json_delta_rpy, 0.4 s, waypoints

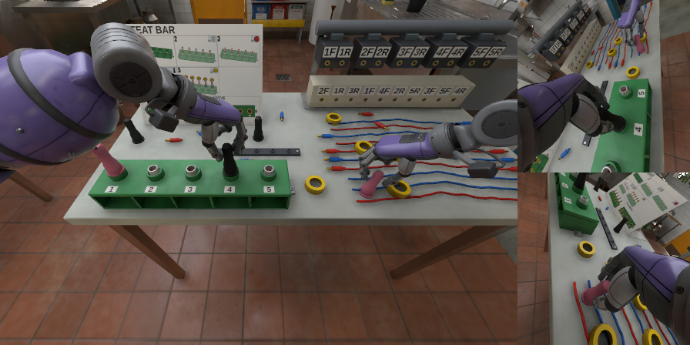R 486 -285 863, 0 0 -100, 62 79 -1, 32, tips 15 24 124, 24 71 125, 7 71 125, -10 40 66. L 490 67 946, 0 0 -100, -60 80 0, 23, tips 16 -28 125, 23 -67 125, 6 -66 125, -10 -40 65. Base. Head 0 50. Camera 181 0 1244, 64 0 -77, 0 -100 0

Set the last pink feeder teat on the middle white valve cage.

{"right": {"thumb": {"thumb_x": 0.1, "thumb_y": -0.1, "thumb_z": 0.0}, "middle": {"middle_x": 0.0, "middle_y": 0.5, "middle_z": 0.0}, "ring": {"ring_x": 0.0, "ring_y": 0.1, "ring_z": 0.0}}, "left": {"position": {"x": -0.6, "y": 1.1, "z": 19.3}, "rotation": {"roll": 0.0, "pitch": 0.0, "yaw": 0.8}, "grip": 0.33, "thumb": {"thumb_x": 0.0, "thumb_y": 5.4, "thumb_z": 0.0}, "index": {"index_x": 0.0, "index_y": -2.9, "index_z": 0.0}, "middle": {"middle_x": 0.0, "middle_y": -4.4, "middle_z": 0.1}, "ring": {"ring_x": 0.0, "ring_y": 0.0, "ring_z": 0.3}}, "base": {"forward": 0.1, "left": -0.1, "turn_left": 0.0}}
